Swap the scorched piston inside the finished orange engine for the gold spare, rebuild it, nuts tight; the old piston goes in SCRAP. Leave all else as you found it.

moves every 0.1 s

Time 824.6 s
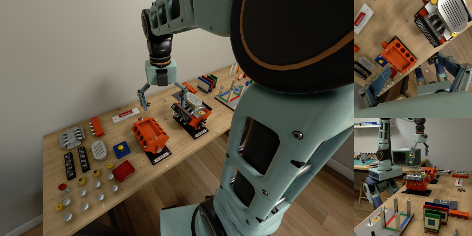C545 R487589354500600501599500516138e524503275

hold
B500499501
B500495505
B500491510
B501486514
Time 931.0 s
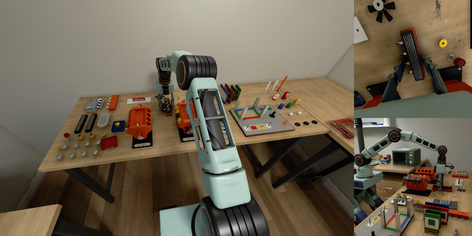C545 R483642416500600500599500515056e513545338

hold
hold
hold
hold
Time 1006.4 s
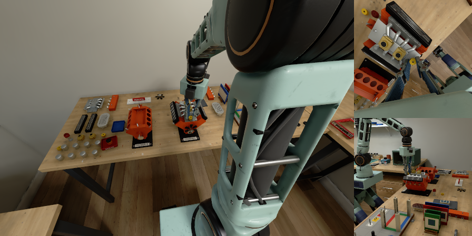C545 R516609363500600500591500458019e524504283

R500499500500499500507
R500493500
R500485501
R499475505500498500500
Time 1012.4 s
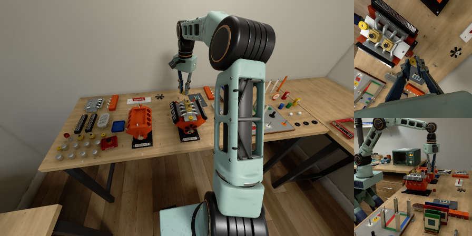C545 R509603404500600501410500543019e530524321

R506500471499472501500e507481476
R505506477499485500500
R502507488499494500500
R501504496
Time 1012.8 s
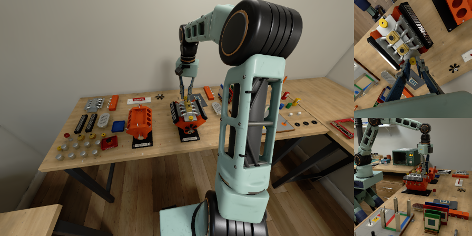C545 R511605397500600500403500523019e533517313

hold
R500501500500500500500
R500500501
hold
hold
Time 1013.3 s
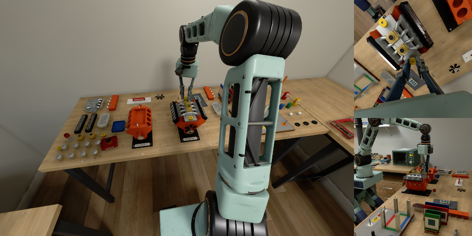C545 R511606397500600500403500523019e533518313

R500502500
R500505500
R500506500
R500506500
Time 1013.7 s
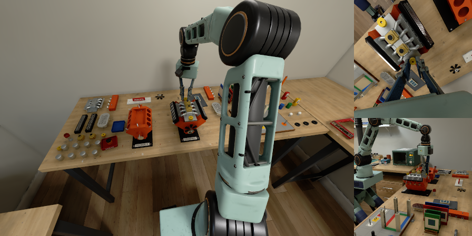C545 R511607397500600500403500523019e533518314

R500500500
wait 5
R500501501
R500502501
R501502501
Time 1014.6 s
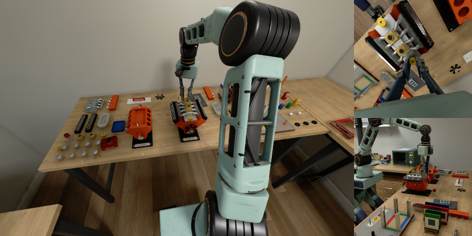C545 R511607397500600500403500523019e533518314

R501502500
hold
R501502499
R500501499
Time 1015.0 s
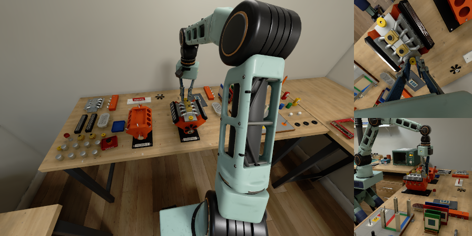C545 R511608396500600500403500523019e533518314

R499500499
hold
R498499501
hold
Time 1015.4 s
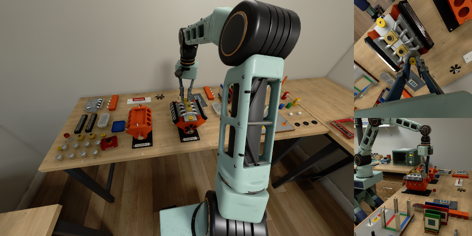C545 R511607396500600500403500523019e533518314

R500500502
hold
R501500501
hold
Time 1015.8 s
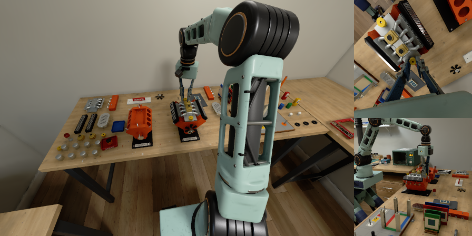C545 R511608397500600500403500523019e533518314

R500500500
hold
hold
R500501500
R500504500
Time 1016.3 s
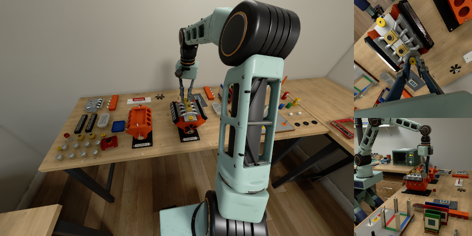C545 R511608397500600500403500523019e533518314

R500506500
R500506500
R500500500
hold
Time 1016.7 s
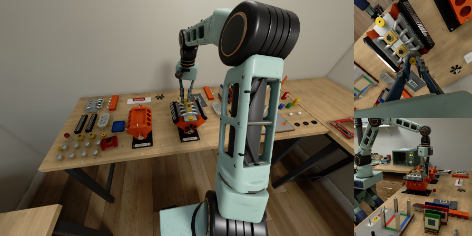C545 R511609396500600500403500523019e533518314

hold
hold
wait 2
R500501500500518499500
R500501500500537499500
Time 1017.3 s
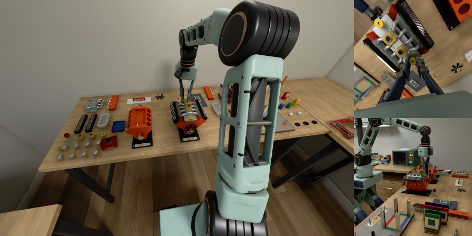C545 R511609396500600500406500534019e532518314

R500501500500549499500
R500501501500555499500
R500501501500557499500
R500501501500558499500
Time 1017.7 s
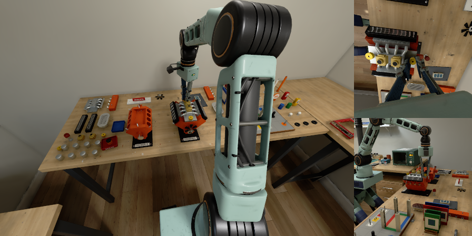C545 R511609396500600500458500591019e528517313

R499501501500558499500
R499501501500557499500
R499501502500557499500
R499501502500558499500
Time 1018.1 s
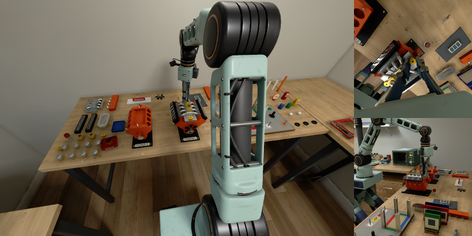C545 R511609396500600500543500590019e524517313

R499501502501558499500
R500501503501557500500
R500501503501558500500
R500501503501558499500
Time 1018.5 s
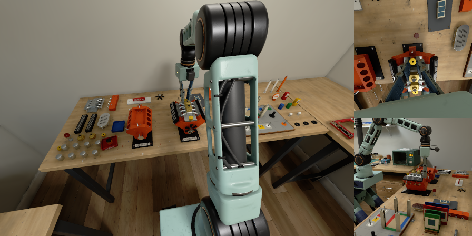C545 R511609396500600499597500524019e519517312

R500501503501558499500
R501501503501558499500
R501501503500558499500
R501501503500558499500
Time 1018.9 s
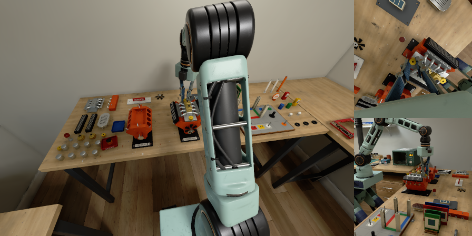C545 R511609396499600499580500441019e515518312

R501501503501558498500
R502501503501558498500
R502501503500558499500
R502501502500558499500
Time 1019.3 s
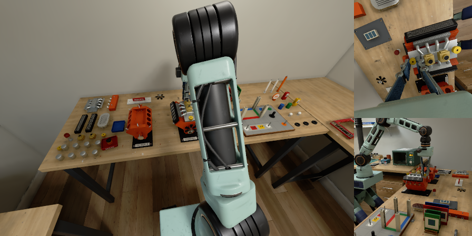C545 R511609396499600500505500400019e510519311

R502501502500558498500
R502501502500557498500e483505500
R502501502500551499500
R502501501500543499510
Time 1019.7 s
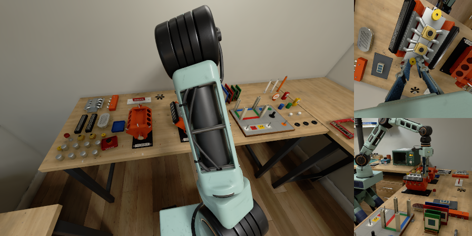C545 R511609396499600500429499430019e504520311

R502501501500525499507
R502501501500509499500
hold
R499498500500498499500
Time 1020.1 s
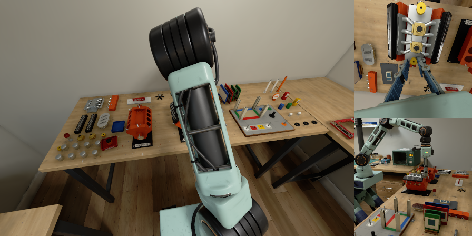C545 R511609397500600500415500448027e503521311

R499489500500490500500
R500482500500479500500
R501486500500463500500
R500496500500450500500
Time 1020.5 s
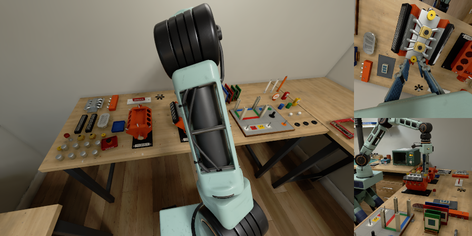C545 R511604397501600500436500423027e505520310

R500500500500445501500
R500500500500444501500
R500500500500443500500
R500500500500443500500
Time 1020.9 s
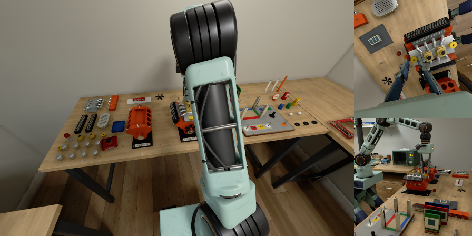C545 R511604397500600501516500401027e511518310

R500500500499444501500
R500500500499444501500
R500501500500443501500
R500500499500444500500
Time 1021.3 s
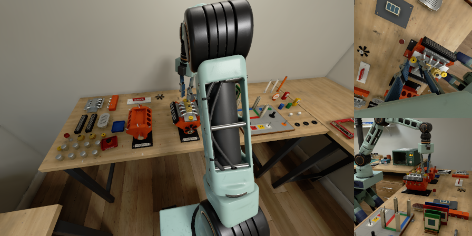C545 R511604397500600500585500447027e516517311

R500500499500444500500
R500500500500444501500
R500500500500444501500
R500500500500444500500
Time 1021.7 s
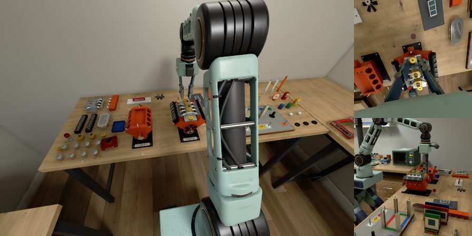C545 R511604396500600500595500530027e520517311

R500500500500444500500
R500500500500443500500
R500500500500444501500
R500500500500445501500
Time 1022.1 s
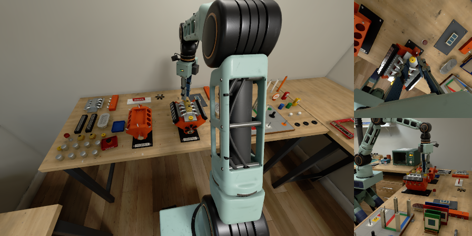C545 R511604396500600500541500591027e524516311

R500500501500444500500e505501502
R499500500500444500500
R499501500500444500500
R501501500500444500500
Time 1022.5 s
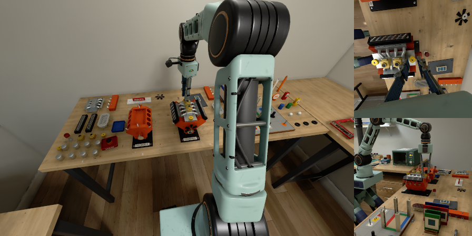C545 R511604397500600500458500591027e527517312

R500500500499443501500
R500501500499446501500
R500510500500458500500
R500517499501471500485
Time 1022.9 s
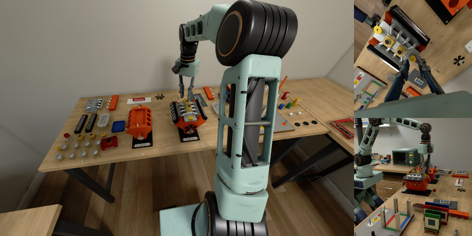C545 R511606397500600500407500536027e531518313

R500513500500485500500
R501504500
hold
hold
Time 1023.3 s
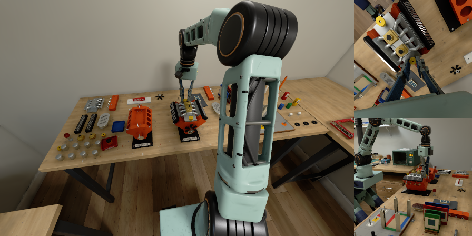C545 R511609397501600500403501523020e532518314

hold
hold
hold
R500501500500518500500
R500501500500538500500
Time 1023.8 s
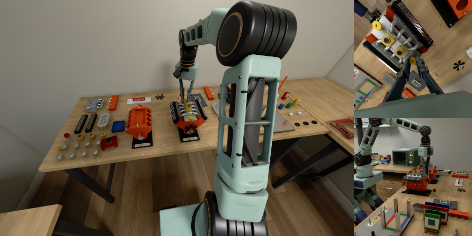C545 R511609397500600500409500541019e531518314

R500501500500550500500
R500501500500555500500
R499501500500558499500
R499501501500557499500
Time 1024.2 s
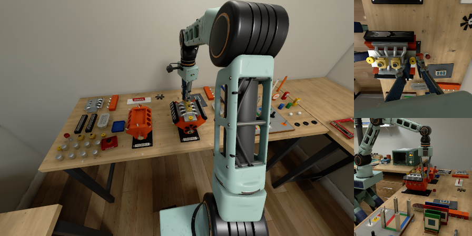C545 R511609396500600500469500595019e527517313

R499501501500559499500
R499501501500558499500
R499501502500558499500
R499501502501558499500
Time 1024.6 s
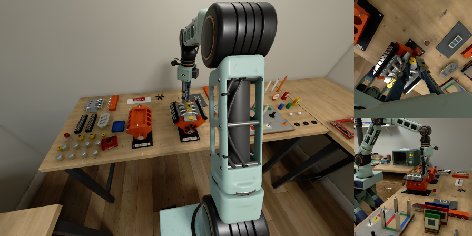C545 R511609396500600499553500585019e523517313

R499501503501558499500
R499501503501558500500
R499501503501559499500
R500501504501559499500
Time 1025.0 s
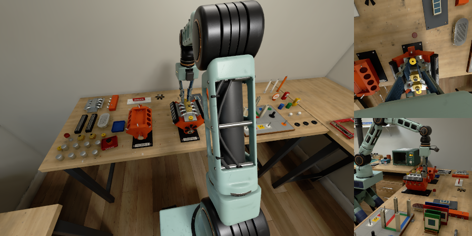C545 R511609396500600499599500513019e519517312

R500501504501559499500
R501501504501558499500
R501501504501559499500e485502499
R502501504501558498500
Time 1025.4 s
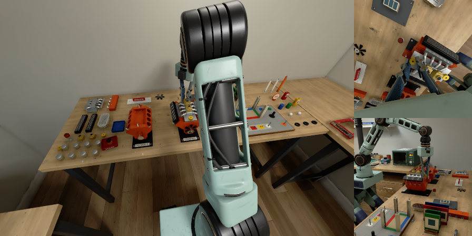C545 R511609396499600499574500432019e514518312

R502501503501558498500
R502501503501559498500
R502501503501558499500
R503501503501557499500
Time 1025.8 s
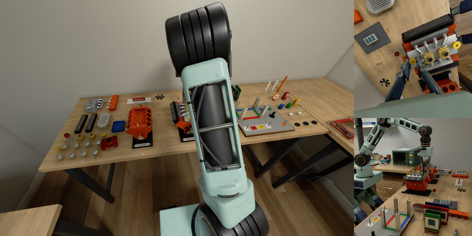C545 R511609396499600500494500400019e508519311

R503501502500558498500
R503501502500557498500
R503501501500553498500
R503501501500544499510
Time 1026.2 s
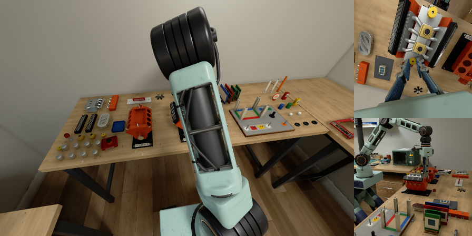C545 R511609396499600500424499435020e503521311

R502501501500526499507
R501500501500509499500
hold
R500498500500498500500
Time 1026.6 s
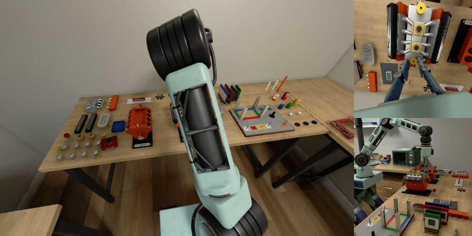C545 R511609397500600500415500447027e502522311

R500490500500490500500
R500483500501479500500
R500487500501463500500
R500495500500450500500
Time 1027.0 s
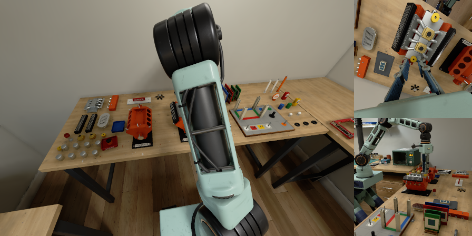C545 R511604397500600500445501417027e504520310

R500500500499445500500
R500500500500444500500
R500500500500444501500
R500500500500444501500
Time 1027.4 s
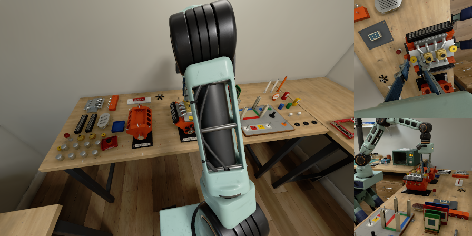C545 R511604397500600500526500403027e510518310

R500500500500443500500
R500501499500444500500
R500501500499445500500
R500500500499443501500
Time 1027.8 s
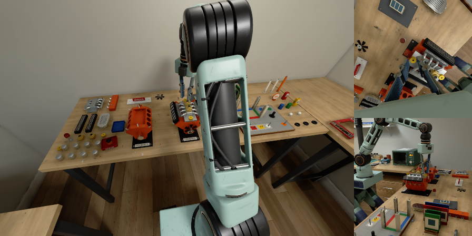C545 R511604397501600500590500457027e515517310

R500500500500444501500
R501499500500444501500e506499500
R500500500500444500500
R499501500500444500500
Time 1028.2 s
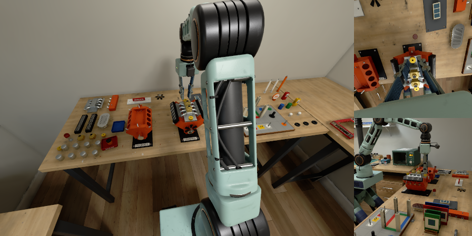C545 R511604396500600500592500539027e518517311

R500500500500444501500
R500500500500444501500
R500500500500444500500
R500500500500443500500
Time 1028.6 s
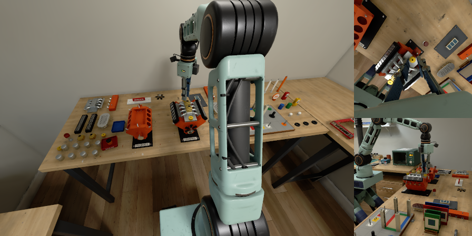C545 R511604396500600500530500595027e522516311

R500500500500444500500
R500500500500444500500
R500500500500444501500
R500500500500443501500
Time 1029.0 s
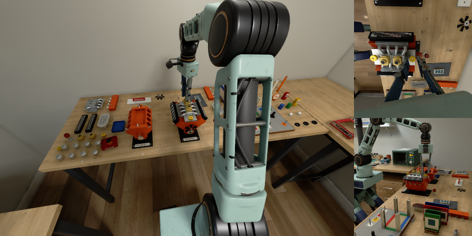C545 R511604397500600500448500585027e527517312

R500500500500444500500
R500502500500446500500
R500510500500458500500
R500517500500471500485
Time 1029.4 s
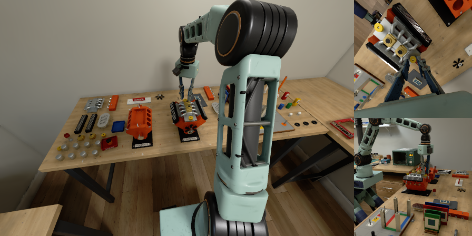C545 R511607397501600500405500531027e530517313

R500513500500485501500
hold
R500500500500500500500
hold
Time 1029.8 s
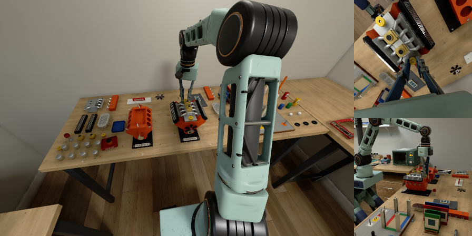C545 R511609396500600500403500522020e531518314

hold
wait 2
R500500500500519500500
R500500500500538500500
R500500500500549499500
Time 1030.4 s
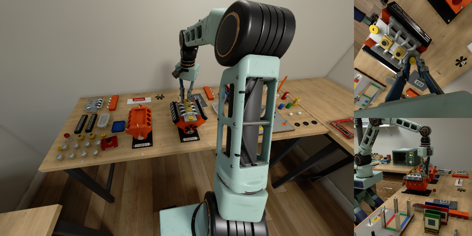C545 R511609396500600500413500549020e530518313

R500500500500555499500
R500500500500558499500
R499500501500558500500
R499500501500557500500
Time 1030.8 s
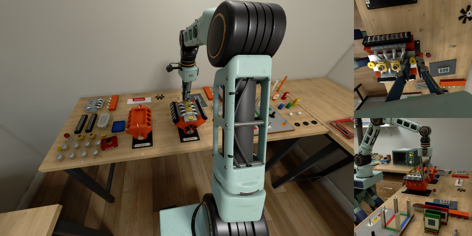C545 R511609396500600500479500598020e526517313

R499500501500558499500
R500500502500558499500
R500500502500558499500
R500500502501558499500e486501498
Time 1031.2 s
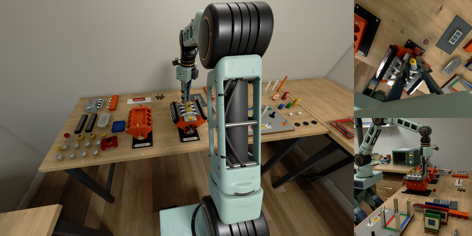C545 R511609396500600499562500578019e521517312

R500500502501558499500
R500500503501558499500
R500500503501558499500
R501500503501558499500
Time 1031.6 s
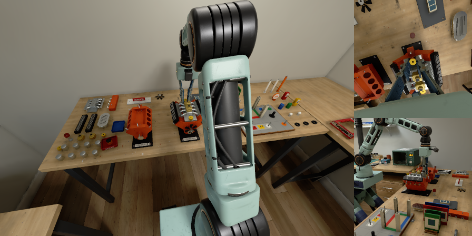C545 R511609396500600499600500502019e516518312

R501500503501558499500
R501500503501558499500
R501500503501558499500
R501500503501558499500
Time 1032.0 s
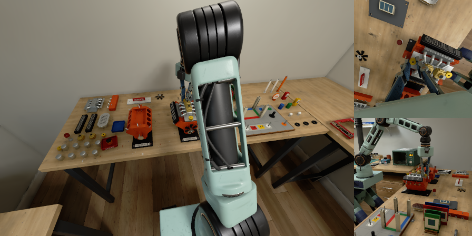C545 R511609396499600500565500424019e512518311

R501500503500558498500
R502500502500559498500
R502500502500558499500
R502500502501558499500
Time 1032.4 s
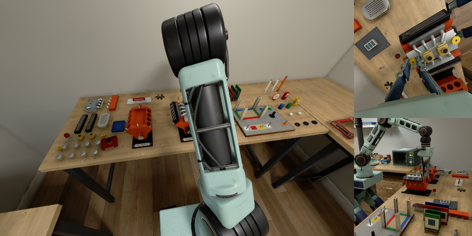C545 R511609396499600500483499401019e507520311

R502500502501556499500e483506500
R502500502500551499500
R502500502500544499510
R502500502500526499507
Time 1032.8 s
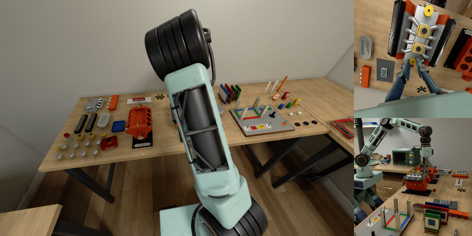C545 R511609396499600500419499441020e501522311

R501500501500509499500
R500501500500501499500
R500499500500498499500
R500490500500490500500
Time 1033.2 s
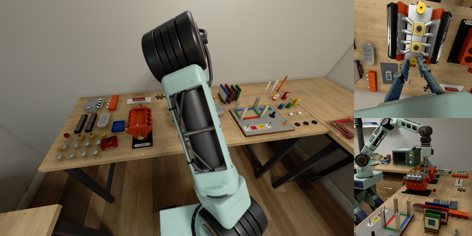C545 R511609397500600500415500447027e500522311

R500483500500479500500
R501487499500463500500
R500496500500450501500
R500500500500444501500
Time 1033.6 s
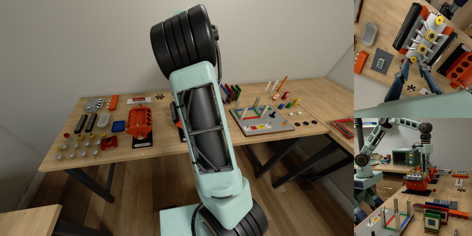C545 R511604397500600500453500412027e504520310

R500500500500444500500
R500500500500444500500
R500500500500443500500
R500500500500443501500
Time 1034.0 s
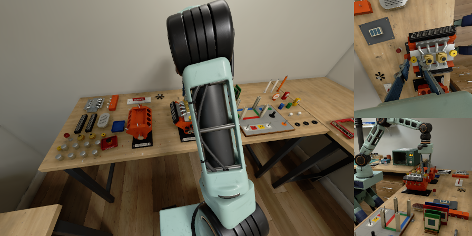C545 R511604397501600501536500407027e510518310

R500500500499443501500
R500500500499445500500
R500500500500445500500
R500500500500444501500
